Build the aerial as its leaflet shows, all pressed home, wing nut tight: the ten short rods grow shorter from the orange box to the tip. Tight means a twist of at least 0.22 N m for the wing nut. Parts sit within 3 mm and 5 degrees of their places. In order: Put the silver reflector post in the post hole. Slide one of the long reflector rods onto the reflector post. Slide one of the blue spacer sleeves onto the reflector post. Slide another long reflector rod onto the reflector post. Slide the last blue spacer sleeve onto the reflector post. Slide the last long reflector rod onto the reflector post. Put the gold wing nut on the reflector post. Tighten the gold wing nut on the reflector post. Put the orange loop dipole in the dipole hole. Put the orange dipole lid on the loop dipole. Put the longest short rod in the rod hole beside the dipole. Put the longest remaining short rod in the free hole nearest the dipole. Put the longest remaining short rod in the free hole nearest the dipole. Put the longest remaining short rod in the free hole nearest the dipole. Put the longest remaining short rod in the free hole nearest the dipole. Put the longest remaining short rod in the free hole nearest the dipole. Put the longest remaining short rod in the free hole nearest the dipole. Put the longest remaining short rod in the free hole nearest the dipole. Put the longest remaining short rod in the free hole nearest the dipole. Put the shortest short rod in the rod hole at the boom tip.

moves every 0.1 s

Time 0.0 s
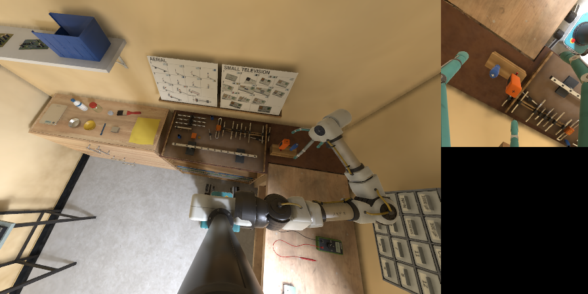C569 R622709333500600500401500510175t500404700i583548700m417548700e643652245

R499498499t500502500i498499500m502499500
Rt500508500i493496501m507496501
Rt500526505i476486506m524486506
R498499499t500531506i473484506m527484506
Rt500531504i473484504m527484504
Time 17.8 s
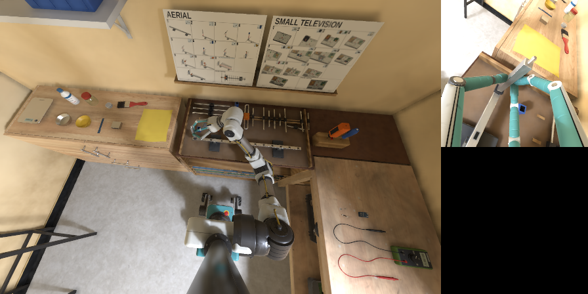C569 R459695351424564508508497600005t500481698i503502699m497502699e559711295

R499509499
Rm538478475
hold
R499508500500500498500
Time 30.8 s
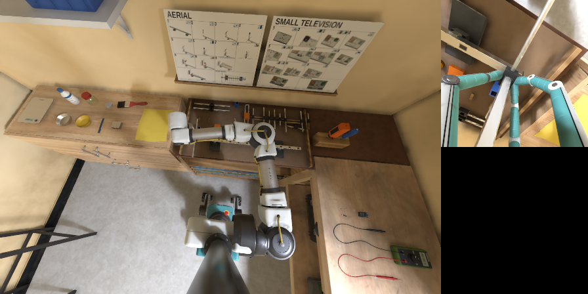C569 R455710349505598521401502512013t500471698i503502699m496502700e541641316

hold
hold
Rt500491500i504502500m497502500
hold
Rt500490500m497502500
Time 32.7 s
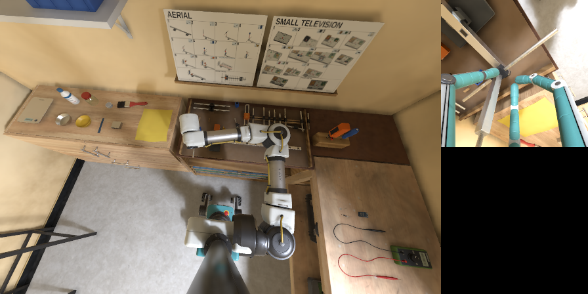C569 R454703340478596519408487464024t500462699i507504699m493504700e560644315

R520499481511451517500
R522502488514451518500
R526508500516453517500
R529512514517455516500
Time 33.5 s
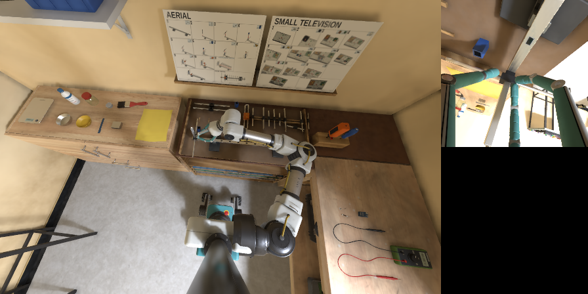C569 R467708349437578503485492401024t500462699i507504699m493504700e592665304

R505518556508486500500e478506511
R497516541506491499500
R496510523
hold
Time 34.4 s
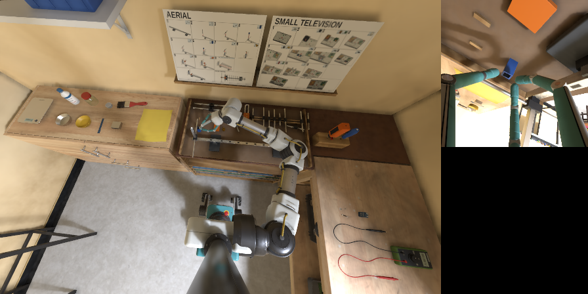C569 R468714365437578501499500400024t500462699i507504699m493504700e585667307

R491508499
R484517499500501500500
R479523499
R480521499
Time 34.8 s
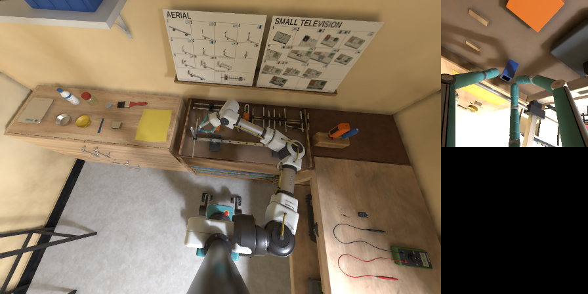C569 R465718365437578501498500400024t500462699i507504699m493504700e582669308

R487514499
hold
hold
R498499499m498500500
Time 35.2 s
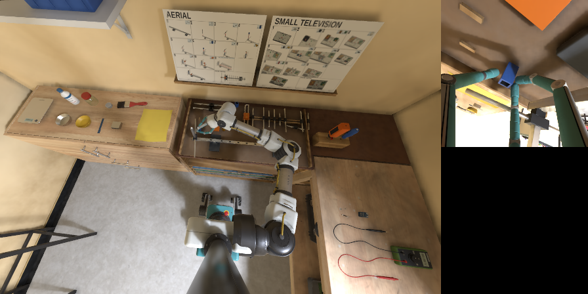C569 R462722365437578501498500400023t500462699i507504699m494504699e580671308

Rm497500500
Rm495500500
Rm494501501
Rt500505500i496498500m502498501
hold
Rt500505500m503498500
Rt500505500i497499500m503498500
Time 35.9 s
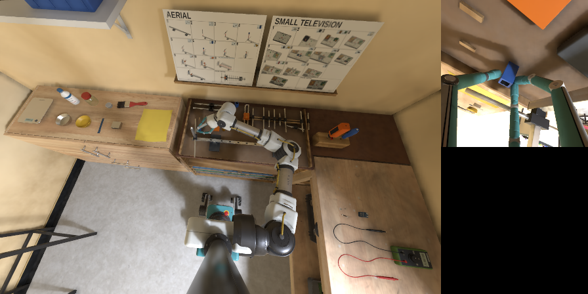C569 R461722365437578501498500400017t500467699i505502700m495503700e580671308

Rt500505500
Rt500505500
R503494499t500504499i493496497m507496497
R511484498t500511497i484491492m516491492
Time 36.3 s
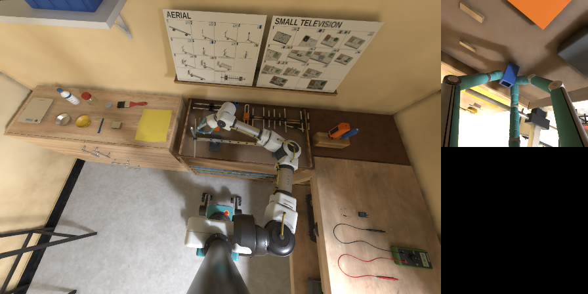C569 R461722366437578501498500400015t500470700i505503700m495503701e580671308

R518468493t500518495i476486487m524486487e520484495
R523452485501501500500t500513497i482490491m518490491e528476492
R522438477501502499500t500512497e530469491
R517428471501504499500e526464491
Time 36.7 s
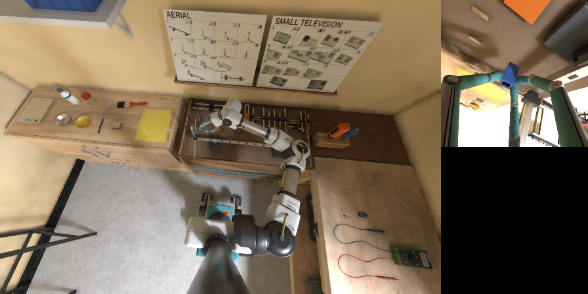C569 R469708362437578503497501400012t500472699i504502699m496502699e588664306

R509422468500504498500e518459494
R501421467499505497500e509456497
R489424468498504497500e495457503
R477432471497503499500e484461507
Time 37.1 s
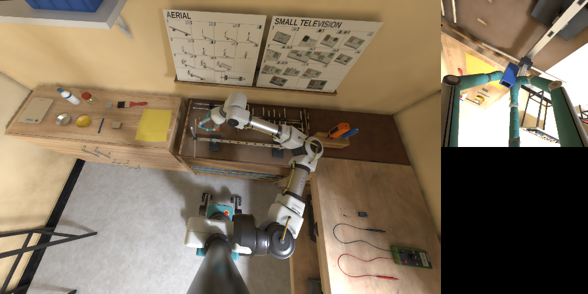C569 R470683352439579506491501400012t500472699i504502699m496502699e592650305

R467448477496500501500e476471510
R462469485496498502500
R468486492497498502500
R480496496499498502500
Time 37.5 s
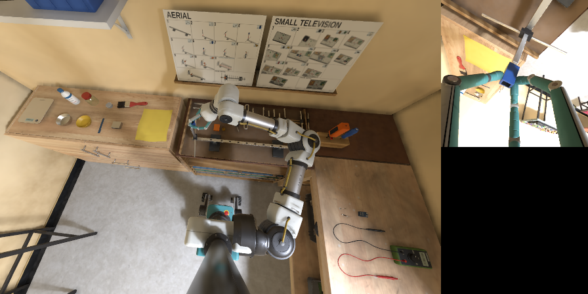C569 R460669346438579503492497400012t500472699i504502699m496502699e583642309

R492498498
hold
hold
hold
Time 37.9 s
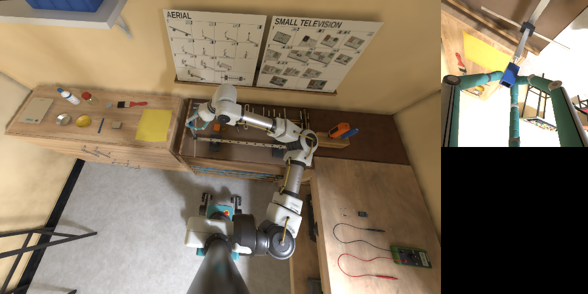C569 R458669346437578502493497400012t500472699i504502699m496502699e583642309

hold
R500508499500499501500
R500516500500498502500
R501521500
R500518499
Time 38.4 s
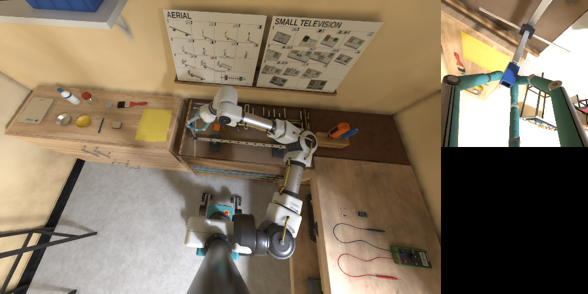C569 R458673346436577501494496400012t500472699i504502699m496502699e584646309

R499511498
hold
hold
hold
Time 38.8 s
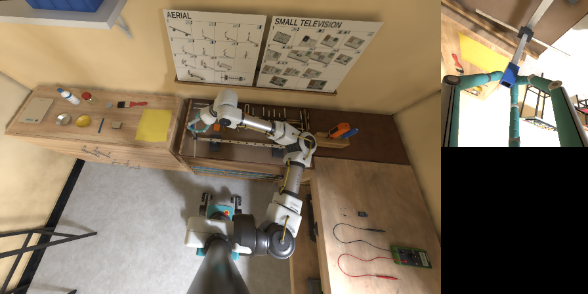C569 R458676346436577501494496400012t500472699i504502699m496502699e584648309

hold
R499511499
R499524499e504512499
R499537499e506519498
R499542499e506522497
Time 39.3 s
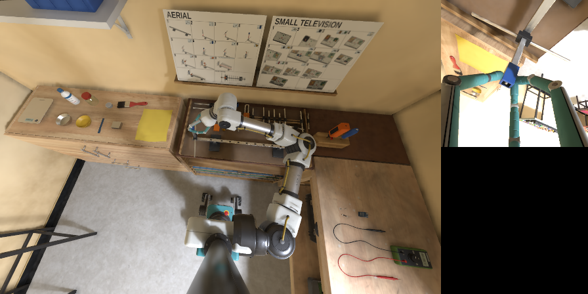C569 R458682345436577501494496400012t500472699i504502699m496502699e585651308

R499544499e505525497
R499543499
R499538499
R499529499
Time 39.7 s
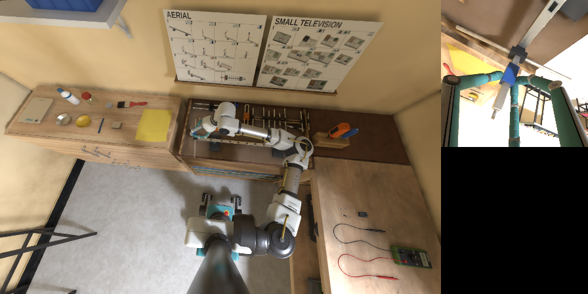C569 R458697345436577501494496400012t500472699i504502699m496502699e586659307

R499517499
hold
hold
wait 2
Rt500491500i503503500m496503500
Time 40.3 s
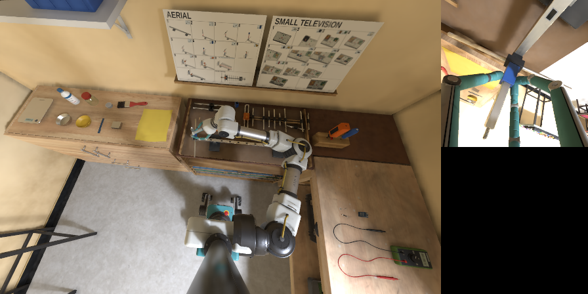C569 R458702346436577501494496400012t500472699i504502699m496502699e587662307

hold
Rt500491500
Rt500494500m499501500
Rt500498500
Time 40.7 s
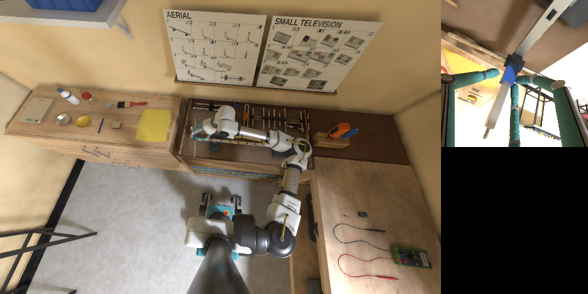C569 R458702346436577501494496400025t500461699i507504699m492505699e587662307

Rt500500501
Rt500502501
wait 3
R509493493
R518486490501500499500
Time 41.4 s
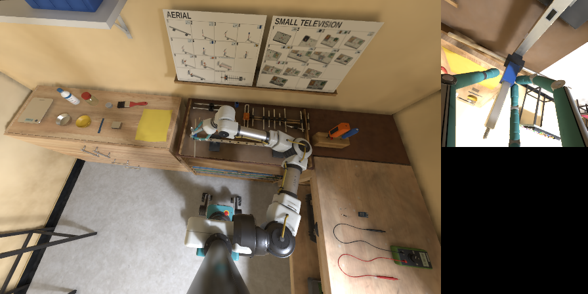C569 R459701345436577501494496400024t500462700i507504699m493504699e587662307

R527481494503501498500
R529482506505502497500
R530490527508504497500e517490491
R530497547510506499500e514496492
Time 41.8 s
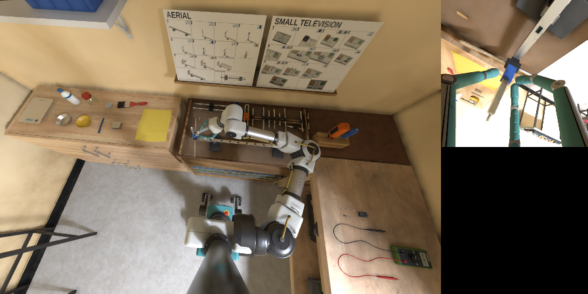C569 R468696347438578506492502400024t500462700i507504699m493505699e594658304

R529506561510508502500
R527514567509509505500
R525523568506509507500
R524528568504509509500
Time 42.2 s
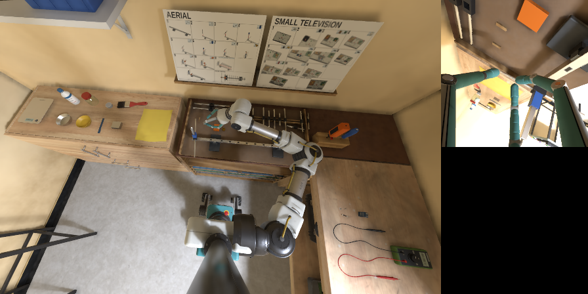C569 R477699367436575518484510402024t500462700i507504699m493505699e597662302

R522534566501509510500e494527500
R521538565498509510500e486525504
R520542562494508509500
R519543557492507508500
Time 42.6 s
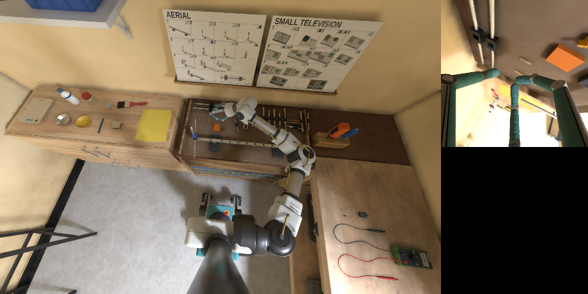C569 R485712392430567525472506404024t500462700i507504699m493505699e593670302

R515539546491506505500
R510532533492505503500
R505518519495503501500
hold
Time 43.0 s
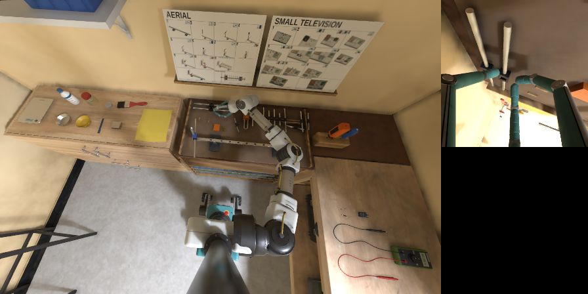C569 R490724405427565522467495406024t500462700i507504699m493505699e582675306

R500500501
hold
hold
R494501501496501501500
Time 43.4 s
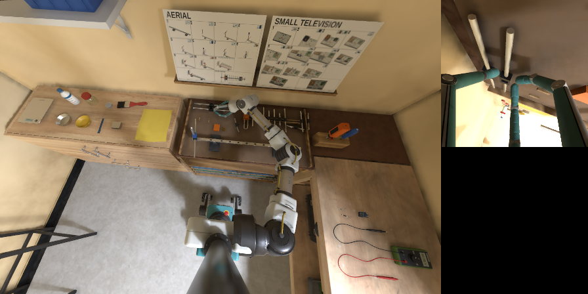C569 R490724406428565522467495406024t500462700i507504699m493505699e582675306

R488502502493501502500
R481502502493501502500
R478502502
R477501501
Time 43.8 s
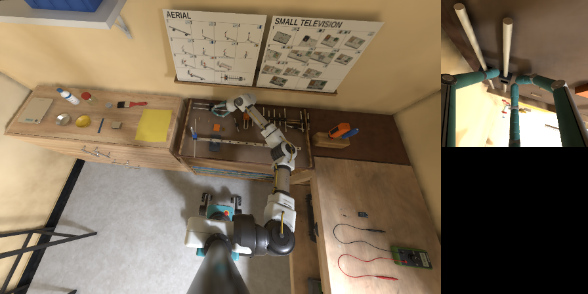C569 R486725406427565518466488407024t500462700i507504699m493505699e576675309

R479501501e483498506
R485501500
R492500500
hold
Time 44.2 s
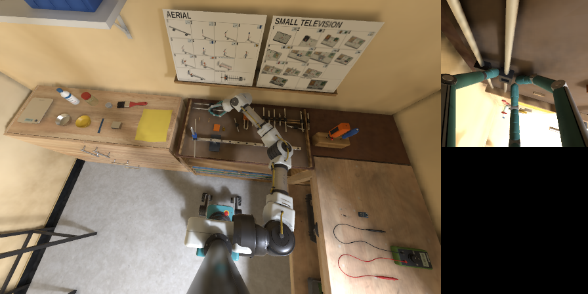C569 R480726407427565518466488407024t500462700i507504699m493505699e572674310

hold
hold
Rt500509500
Rt500508500
Rt500508500
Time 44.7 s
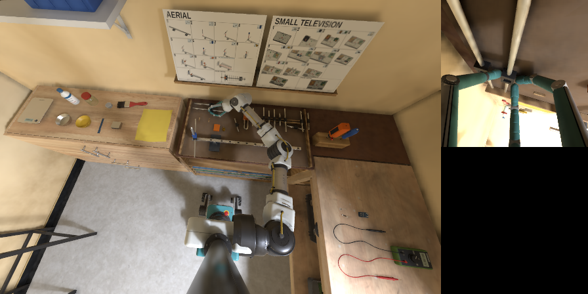C569 R480726407427565518466488407020t500469700i507504699m493505699e572675310

Rt500508500
Rt500508500m500499500
Rt500509499m500498500
Rt500511498i501497500m500497500
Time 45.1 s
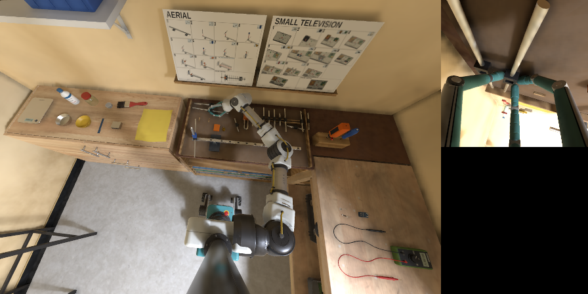C569 R480726407427565518466488407018t500474700i508507700m492505700e572675310

Rt500512497i500494499m501496499
Rt500513497i500491499m503497500
Rt500512497i498488498m504498499
Ri495487497m505501499
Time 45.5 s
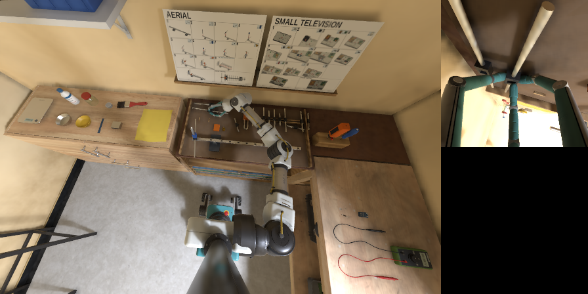C569 R480726408426565518466488407016t500477700i509508701m492503700e572674310

hold
hold
R505494489
R510486478500501500500
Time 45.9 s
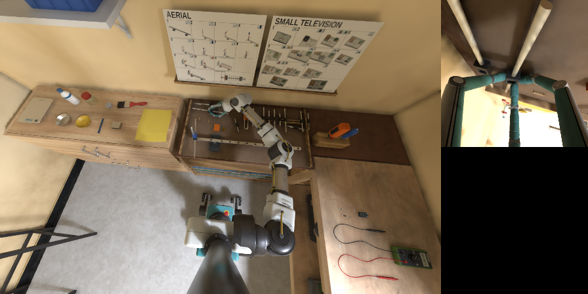C569 R480725406427565518466488407015t500478700i510508701m494504699e573674310

R508473464499505499500
R501460454499511498500t500500499m496501500
R489451446498517497500m494501501
R480446443497521496500t500502499
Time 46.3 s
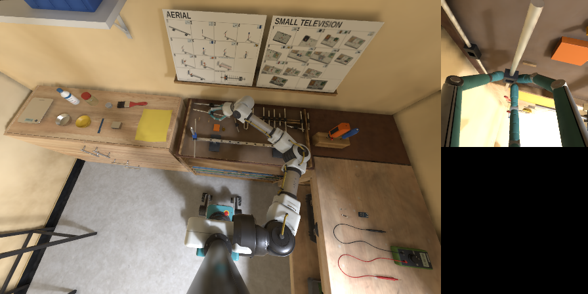C569 R482715394430567525456488411018t500473700i509504701m492504699e590671304

R474444444497524496500t500508499i496492498m500500501
R470444447497526496500t500511498i497494498m502500500
R469445450498529496500t500511498
R469445452498531497500e475468516
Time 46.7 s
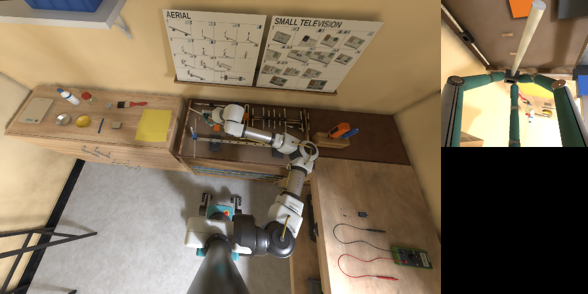C569 R474697378444572542431489428018t500475700i510506701m492505700e593661304

R468446454500533497500e462464521
R467448455501534498500e449459523
R466452456502536498500
R465457457504538499500
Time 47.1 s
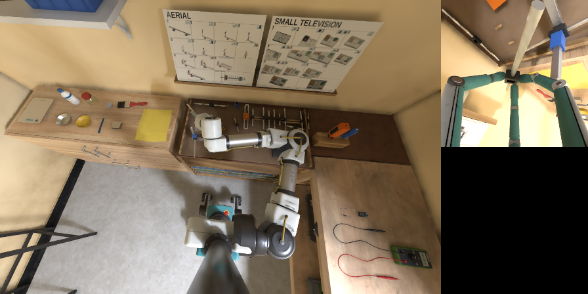C569 R464678362470572562407492465018t500476700i511506701m492505700e577648312

R464466456506539500500e412451514
R465477458508538501500e412441503
R472493467507531501500e430445495
R481506477506522501500e451460492
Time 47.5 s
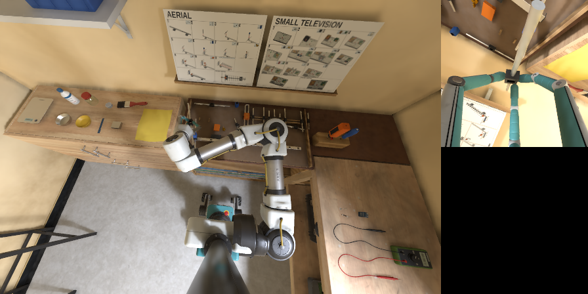C569 R455670350498567575400492504018t500476700i511506701m492505700e549630314

R492510489e476479494
R498507496
hold
hold
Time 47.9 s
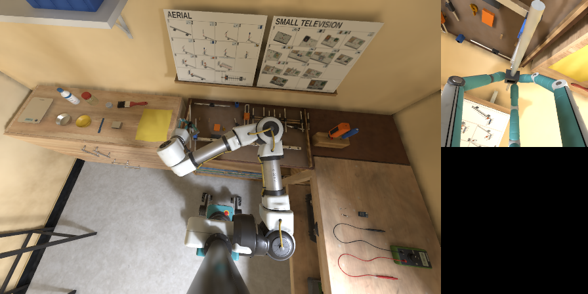C569 R455673349503565576401492511018t500476700i511506701m492505700e542624313

hold
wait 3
R498500499
hold
hold
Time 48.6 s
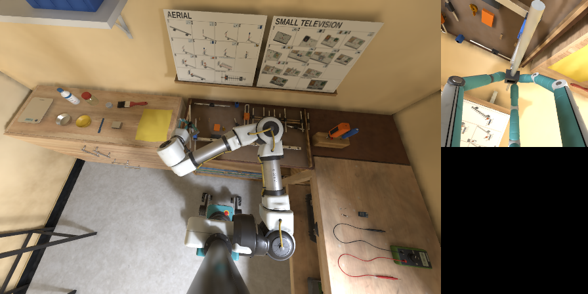C569 R455673349502565576401492510018t500476700i511506701m492505700e542625313

R501503498501504506500e504496499
R504507497502508512500e510492498
R506510496503510517500e513489497
R506511496503510517500e512490497
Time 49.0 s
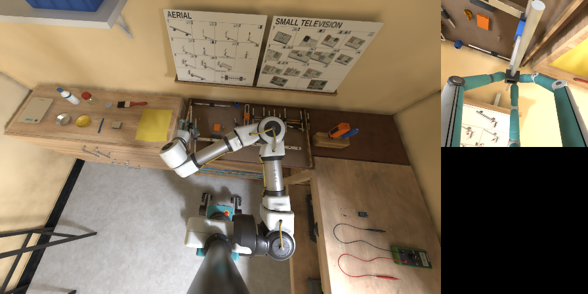C569 R456675348501564577403481517018t500476700i511506701m492505700e544622312

R503512497502507512500e509496499
R501513498
hold
R499504499
